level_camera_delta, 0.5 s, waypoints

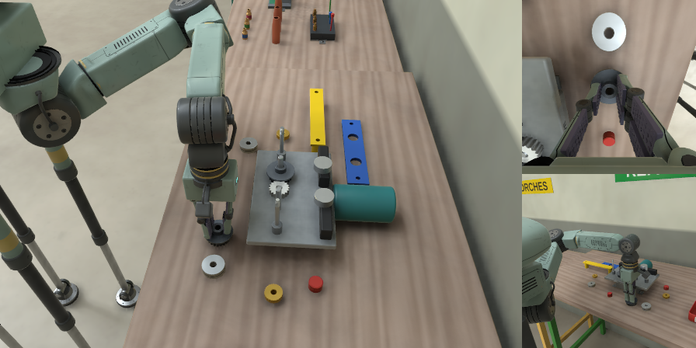R -90 630 495, 0 100 0, -100 0 8, 22. Base. Camera 670, -1 71 71, 100 1 0

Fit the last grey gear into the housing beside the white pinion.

R521427504500500500497 B500500500
